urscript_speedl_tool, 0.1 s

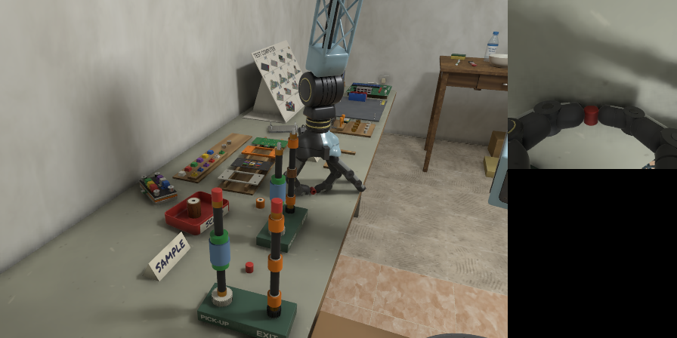R 154 495 886, -1 100 0, 97 1 24, 13, tips 0 -21 158, 30 125 157, 0 16 160, -30 125 157. Camera 499, 0 43 90, 100 0 0

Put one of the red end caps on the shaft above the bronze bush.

speedl(in_tool([0.000, 0.000, 0.000, 0.00, 0.00, 0.00]), a=5)
rq_move(238)
set_thumb([0.000, -0.015, -0.004])
set_index([0.000, 0.000, 0.000])
set_middle([0.000, 0.000, 0.000])
set_ring([0.000, 0.000, 0.000])
